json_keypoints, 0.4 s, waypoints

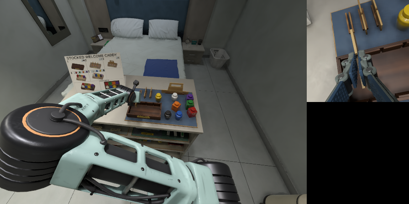R 500 321 895, 60 2 -80, 2 -100 -2, 4. Base. Camera -4 144 1479, 64 8 -76, 12 -99 0
{"arm": {"points": [427.1, 317.6, 990.2, 499.4, 332.7, 894.8, 499.8, 308.3, 894.4]}, "base": [0.0, 0.0, 0.000]}

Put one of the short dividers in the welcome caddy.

{"arm": {"points": [395.5, 314.4, 979.5, 467.3, 326.7, 883.5, 467.6, 306.4, 883.3]}, "base": [0.0, -0.1, 0.000]}
